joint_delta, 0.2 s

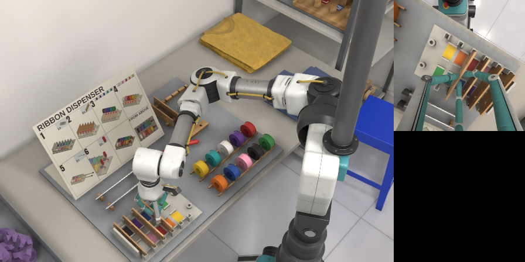R joints 79 14 -88 107 77 -95 32, 490 81 62, 0 -5 -100, 48 87 -4, 12, tips 0 -7 199, 13 6 199, -14 6 199. Torso joints 328. Base. Camera 121 876 1449, 18 -64 -75, -96 -27 0

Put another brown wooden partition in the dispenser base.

R496500496500494504500488t500509497i498493498m502493498 B500500500
